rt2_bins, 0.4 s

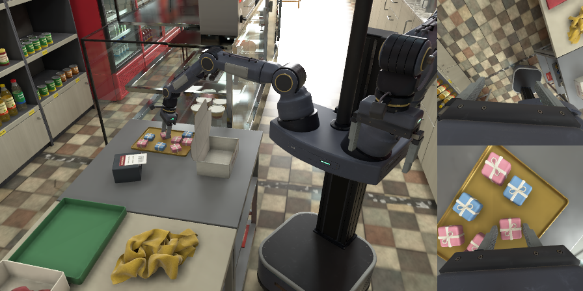R 267 -779 728, 23 -8 -97, -32 -95 0, 54. L 463 322 1209, 0 0 -100, 0 -100 0, 110. Base. Camera 1152 550 1661, -57 -61 -54, -71 70 -3

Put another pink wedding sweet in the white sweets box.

0 128 128 128 128 128 129 136 128 128 128 128 128 128 0 128 128 128
